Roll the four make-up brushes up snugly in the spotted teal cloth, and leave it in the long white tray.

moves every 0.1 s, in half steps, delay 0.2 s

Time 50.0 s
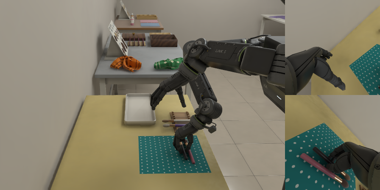C524 R542667490500600500400500497012t513525604i520549605m506550605r492535550l482534546e558585557 L523604460500600500600500503081t513510603i518411604m503411605r489410602l476412586e583552395

R508428552500488500500t500488500i500515500m500514500r500499503l500500502e513416556
R509450554500474500500m500513500r500499504l500500502e518448576
R507470548500462500500t500495500m500507500e522472581
R506486542500452500500l500500501
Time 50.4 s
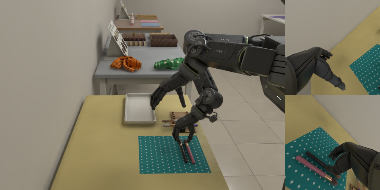C524 R542656495500600500400500494033t512516605i520561606m506561605r492534553l482534547e559573564 L523604460500600500600500503081t513510603i518411604m503411605r489410602l476412586e583552395

R506494542500448500500r500500501l500500501
R508496552500448500500l500500501e538498595
R508496559500448500500l500500501e545504599
R510496567500448500500l500499501e555512607
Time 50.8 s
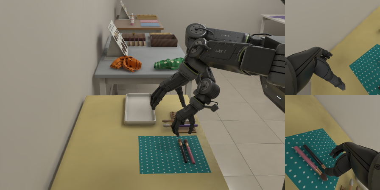C524 R543653502500600500405500469040t512513605i520566606m506565605r492534555l482534548e563571576 L523605461500600500600500503081t513510603i518411604m503411605r489410602l476412586e583552395

R510498570500448500500e562514607
R510496570500448500500e567516600
R508498571500448500500e570512593
R510498570500446500500e566504576
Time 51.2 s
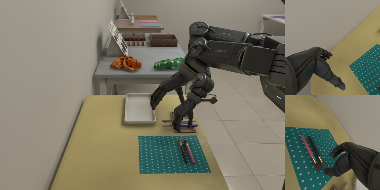C524 R544653510500600500415500447040t512513605i520566606m506565605r492534555l482533550e570572589 L523604461500600500600500503081t513510603i518411604m503411605r489410602l476412586e583552395

R510498570500446500500e562492567
R509498568500446500500e554484551
R507496569500448500500e547478539
R506496568500448500500e544486535
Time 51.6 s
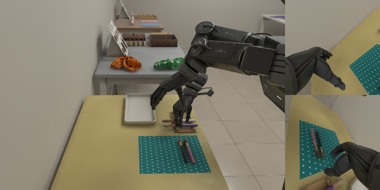C524 R546653523500600501436501423040t512513605i520566606m506565605r492534555l482533550e582573604 L523604461500600500600500503081t513510603i518411604m503411605r489410602l476412586e583552395

R506494568500448500500e548508538
R508496567498448501500e553532542
R509496566498446501500e551546538
R509496558497446499500e536540527
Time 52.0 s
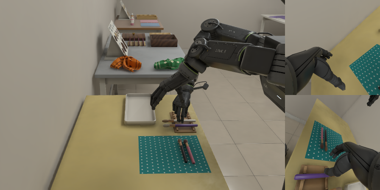C524 R546653532500600501456501410040t512513605i520566606m506565605r492534555l482533550e588571608 L523604461500600500600500503081t513510603i518411604m503411605r489410602l476412586e583552395

R508498552497446499500
R508500545499450498500
R508508545500456500500
R507530541500468500500
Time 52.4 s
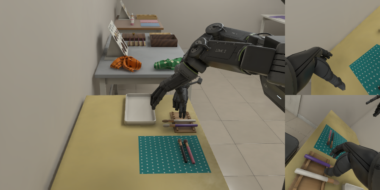C524 R547652543500600500486500401040t512513605i520566606m506565605r492534555l482533550e596578614 L523604461500600500600500503081t513510603i518411604m503411605r489410602l476412586e583552395

R507548536
R505546526
hold
hold
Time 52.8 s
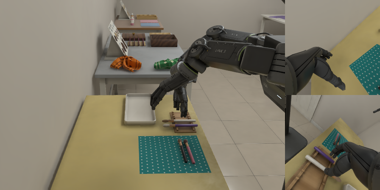C524 R548656548500600499502499400040t512513605i520566606m506565605r492534555l482533550e596580614 L523604461500600500600500503081t513510603i518411604m503411605r489410602l476412586e583552395

hold
hold
hold
hold
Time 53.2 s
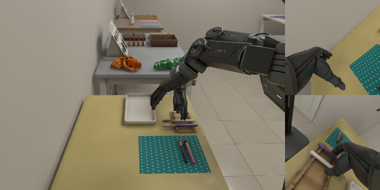C524 R548660550500600500503500400040t512513605i520566606m506565605r492534555l482533550e596582614 L523604461500600500600500503081t513510603i518411604m503411605r489410602l476412586e583552395

R501498497
R502498496
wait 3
R502514496501500502500t500503500i500497500m500497500
R503528493t500505500i500494500m500495500
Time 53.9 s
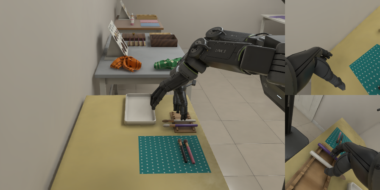C524 R548660550500600500503500400040t512513605i520566606m506565605r492534555l482533550e596582614 L523604461500600500600500503081t513510603i518411604m503411605r489410602l476412586e583552395

R502536492t500505500m500495500
R501534494t500505500i500494500m500495500
R502524496t500504500i500494500m500495500
Rt500504500i500494500m500495500e492502495
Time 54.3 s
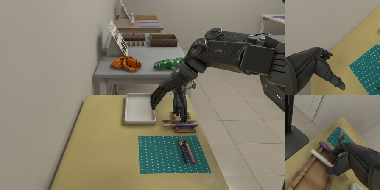C524 R548664549500600500503500400031t512517605i520560606m506561605r492534555l482533550e595583613 L523604461500600500600500503081t513510603i518411604m503411605r489410602l476412586e583552395

Rt500504500i500494500m500495500
Rt500505500i500494500m500495500
Rt500505500i500494500m500494500
Rt500505500i500494500m500494500
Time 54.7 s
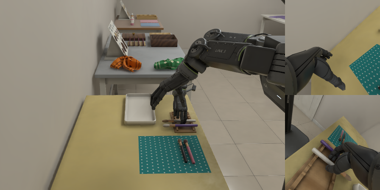C524 R548666549500600500503500400018t513523605i520552606m506554605r492534555l482533550e594584613 L523604461500600500600500503081t513510603i518411604m503411605r489410602l476412586e583552395

Rt500505500i500493500m500494500
Rt500501500i500496500m500494500
Rt500502499i499497499m500498499
Rt501508498i499495498m499498498
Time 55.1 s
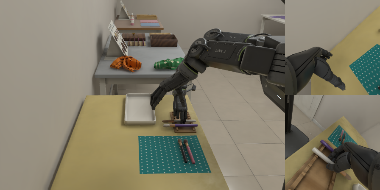C524 R548666549500600500503500400009t513525605i521547607m506548606r492534555l482533550e594584613 L523604461500600500600500503081t513510603i518411604m503411605r489410602l476412586e583552395

Rt501510497r500500498l501501498
hold
R502494499m500497499r500500497
R500470493t501508498l500500498
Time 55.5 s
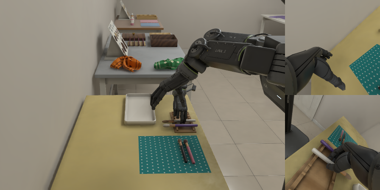C524 R548666549500600500503500400008t512526605i521546606m505548605r492534554l482533549e594584613 L523604461500600500600500503081t513510603i518411604m503411605r489410602l476412586e583552395

R499446484500502500500
R495436467500508500500r500501498l500500498
R493446452500518500500e486472493
R491464453500530500500
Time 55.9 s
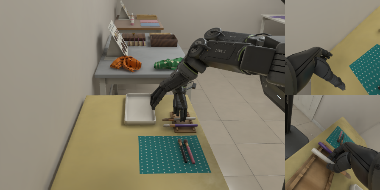C524 R548662548500600500503500400008t512526605i521546606m505548605r492534552l482533546e594583613 L523604461500600500600500503081t513510603i518411604m503411605r489410602l476412586e583552395

R493482459500540500500
R493492459500546500500e488492493
R492496451500548500500e482500490
R490498440498550501500e472506482
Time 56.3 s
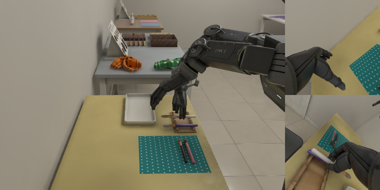C524 R546656541500600501487501401008t512526605i521546606m505548605r492534550l482534545e593579612 L522605461500600500600500503081t513510603i518411604m503411605r489410602l476412586e583551395

R490498433498550501500
R489498428498550501500
R491498427498550501500
R489498428498552501500
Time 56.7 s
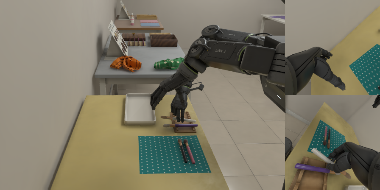C524 R544656533500600501462501408008t512526605i521546606m505548605r492534550l482534545e589579610 L523604461500600500600500503081t513510603i518411604m503411605r489410602l476412586e583552395

R488496429498552501500
R485498429499552503500
R485498429499552503500
R485498429499552503500e449542440
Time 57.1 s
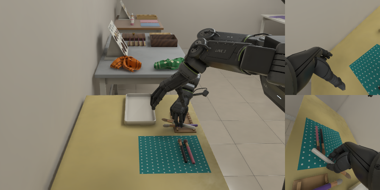C524 R542656521501600501436501423008t512526605i521546606m505548605r492534550l482534545e581584603 L523604461500600500600500503081t513510603i518411604m503411605r489410602l476412586e583552395

R486498430499552503500e448536434
R486498430499552503500
R488498429498552501500
R488498429498552501500e448522412
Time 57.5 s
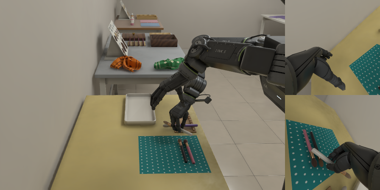C524 R540656511500600501420501440008t512526605i521546606m505548605r492534550l482534545e576588596 L523605461500600500600500503081t513510603i518411604m503411605r489410602l476412586e583552395

R489498431498552501500t502508498i498495498r499501499e450516408
R490498437499550503500e453504406
R493500445499550503500e458496406
R493500457501552502500e462482408
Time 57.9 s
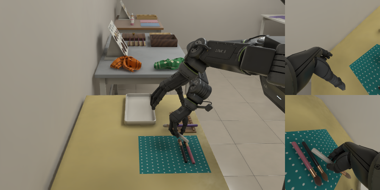C524 R538656500501600500406501465008t513526605i520546606m505548605r492535550l482534545e568592584 L523604461500600500600500503081t513510603i518411604m503411605r489410602l476412586e583552395

R495504463501550502500e466472410
R492526458501538502500e470472405
R491550449e475480399
R492566458e483492415
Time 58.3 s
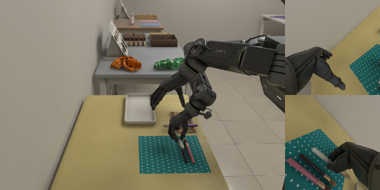C524 R536657493500600500400500491008t513526605i520546606m505547605r491535550l482534545e561591570 L523604461500600500600500503081t513510603i518411604m503411605r489410602l476412586e583552395

R495566474e492504443
R499548491
hold
hold
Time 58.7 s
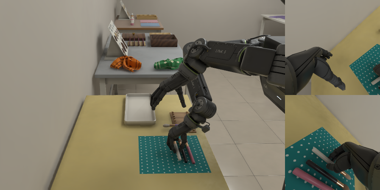C524 R535667487500600501400500497008t513526605i520546606m505547605r491535550l482534545e558589556 L523604460500600500600500503081t513510603i518411604m503411605r489410602l476412586e583552395

hold
R503500501
hold
hold
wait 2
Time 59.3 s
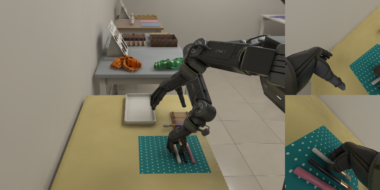C524 R535669487500600501400500497008t513526605i520546606m505547605r491535550l482534545e558590555 L523604460500600500600500503081t513510603i518411604m503411605r489410602l476412586e583552395

R502498503
Rt500508498
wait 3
Rt501506499i500497499m500499499
R503496501t501498500i500506500m500507500r500499502l500500501
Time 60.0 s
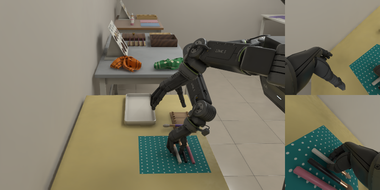C524 R535669487500600501400500497008t512526605i520546606m505548605r491535550l482534545e558590555 L523604460500600500600500503081t513510603i518411604m503411605r489410602l476412586e583552395

R503490501t501490500i501515500m500515500r500499503l500500503
R501478502t501487500i501515500m500516500l500499503
R503454505i500514500l500500501e496452501
R505430511r500500502l500500501e495428508
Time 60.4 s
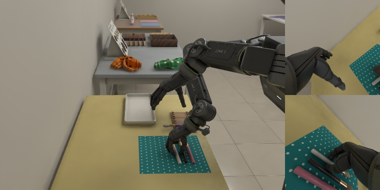C524 R535668487500600501400500497028t513519605i521558606m505560605r491534552l482533548e558589556 L523604460500600500600500503081t513510603i518411604m503411605r489410602l476412586e583552395

R508420531500496500500m500502500l500500501e501420531 Le498502501
R514428548500488500500e509430561
R515448552500474500500r500500501l501500501e514448570
R512470545499462498500r500500501e517472575
